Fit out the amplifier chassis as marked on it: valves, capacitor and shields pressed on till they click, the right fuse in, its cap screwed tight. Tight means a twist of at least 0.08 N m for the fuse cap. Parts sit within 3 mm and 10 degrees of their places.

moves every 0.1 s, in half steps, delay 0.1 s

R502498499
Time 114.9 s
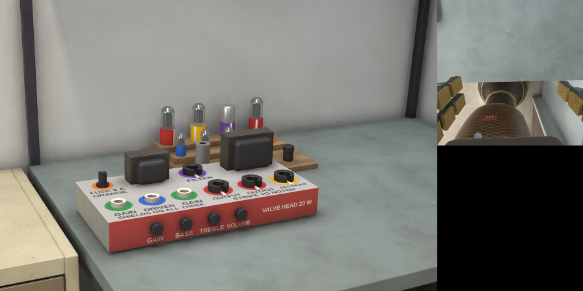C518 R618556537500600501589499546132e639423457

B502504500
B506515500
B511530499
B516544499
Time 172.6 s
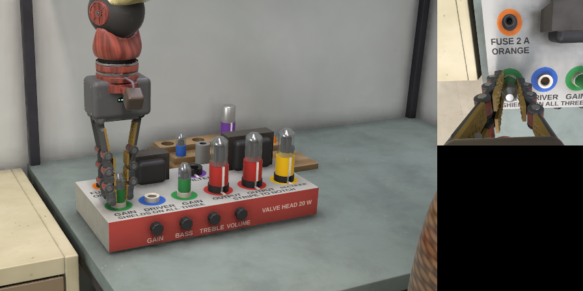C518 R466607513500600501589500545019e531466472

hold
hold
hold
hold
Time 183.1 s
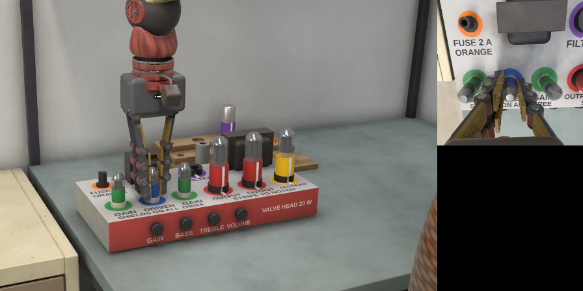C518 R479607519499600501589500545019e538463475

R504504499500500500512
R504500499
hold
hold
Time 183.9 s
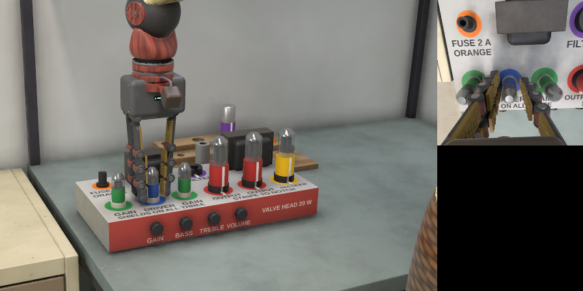C518 R479608519500600501589500545031e538463475

hold
hold
hold
R502470499
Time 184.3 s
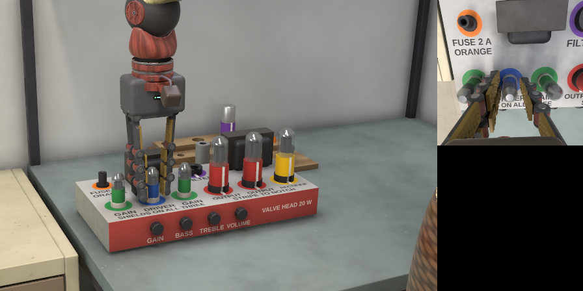C518 R479607519500600500589500545031e538463475

R502440499
R502404501
R507398506500500500515
R514420541502500501500
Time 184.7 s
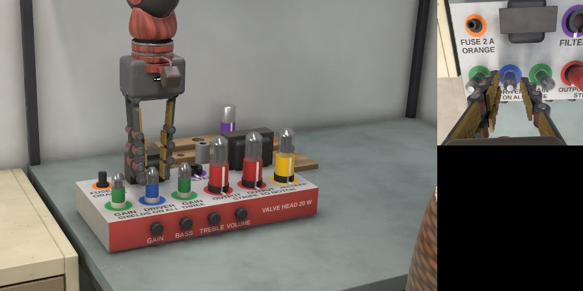C518 R479598519500600501589500545031e542457473

R525458579502500501500
R532492604502500501500
R534504613504500501500
R535508611
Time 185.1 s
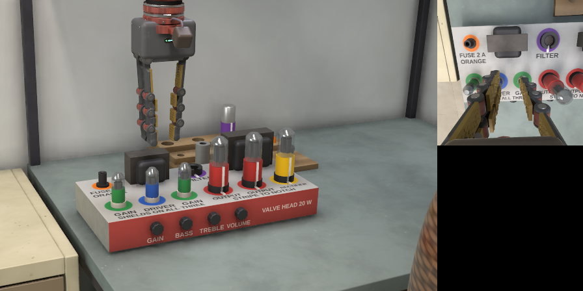C518 R483587531499600502589500545031e547454476

R535506609505500503500
R535506609505500503500
R535504609505500503500
R535506611506500502500
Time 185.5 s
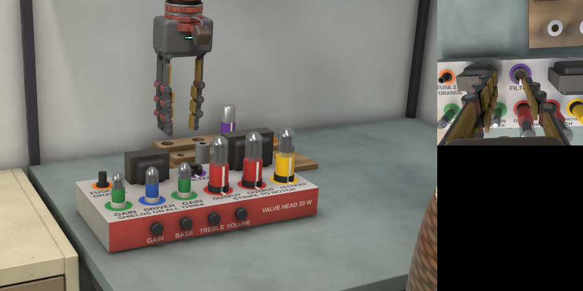C518 R489589554498600504589500545045e549459488

R535508611506500502500
R535506611508500502500
R535506611
R535506609505500503500
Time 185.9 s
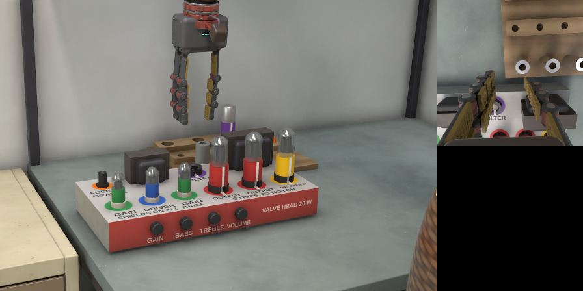C518 R496591576497600507589500545046e552467499

R535506611505500503500
R537506609507500504500
R535506609
R535506609506500502500
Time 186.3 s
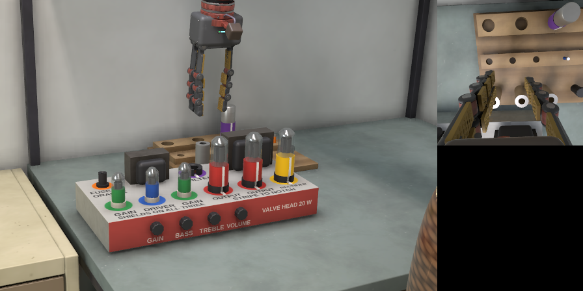C518 R502593599495599509589500545046e555478510

R533508608506500502500
R532508604508500502500
R529506593
R523500568505500503500
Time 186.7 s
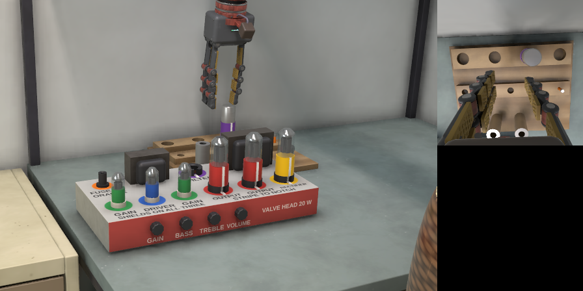C518 R509595621494599512589500545046e558495522

R517500546
R509496521
hold
R503496495
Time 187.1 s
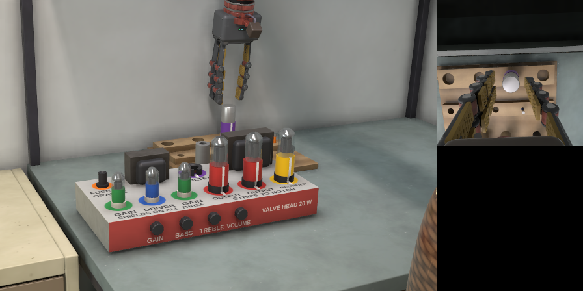C518 R512596632493599513589501545046e560508527

hold
hold
R506516493
R507540489
